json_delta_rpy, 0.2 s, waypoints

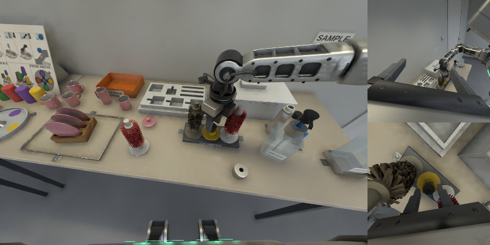R 414 -111 73, 0 0 -100, 70 -72 0, 42. L 299 281 498, 52 -85 -7, -81 -46 -37, 110. Base. Head -1 50. Camera 117 -1 434, 64 -1 -76, -2 -100 0

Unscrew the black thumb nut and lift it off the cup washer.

{"right": {"position": {"x": -0.1, "y": 0.0, "z": -9.3}, "rotation": {"roll": 0.1, "pitch": -0.1, "yaw": 0.0}}, "left": {"position": {"x": 0.0, "y": 0.0, "z": -0.1}}, "base": {"forward": -0.1, "left": -0.1, "turn_left": 0.0}}
